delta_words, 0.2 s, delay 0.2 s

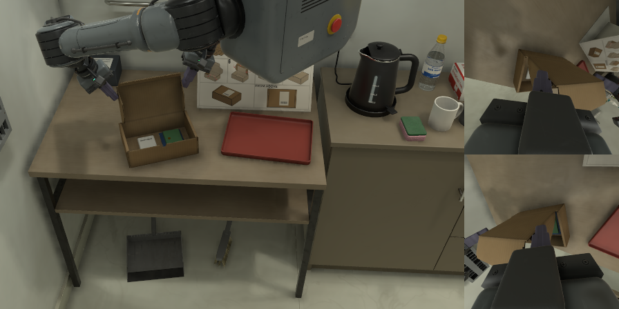R -137 1011 1430, -46 88 -9, 87 47 17, 0. L -363 1011 1354, 42 88 21, 79 -47 40, 0. Base. Camera 1202, 1 68 73, 100 -2 0

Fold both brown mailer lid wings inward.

R right 10 down 12 near 42 tipaway 0 L right 18 down 12 near 39 tipaway 0 open 1 B500500500
